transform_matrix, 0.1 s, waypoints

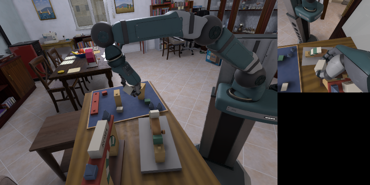R 398 -446 302, -27 -41 -87, 5 90 -43, 35, tips 15 21 124, 21 71 126, 4 72 125. Base. Camera 798 -143 589, -71 -46 -53, -49 87 -9
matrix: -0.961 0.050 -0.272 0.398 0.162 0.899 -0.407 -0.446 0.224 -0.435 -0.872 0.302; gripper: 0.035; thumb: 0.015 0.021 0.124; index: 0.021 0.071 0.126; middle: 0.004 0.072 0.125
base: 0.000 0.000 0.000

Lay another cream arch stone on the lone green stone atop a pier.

matrix: -0.961 0.055 -0.270 0.397 0.166 0.899 -0.406 -0.446 0.221 -0.435 -0.873 0.302; gripper: 0.021; thumb: 0.016 0.035 0.121; index: 0.021 0.060 0.123; middle: 0.004 0.068 0.124
base: 0.001 0.000 0.000
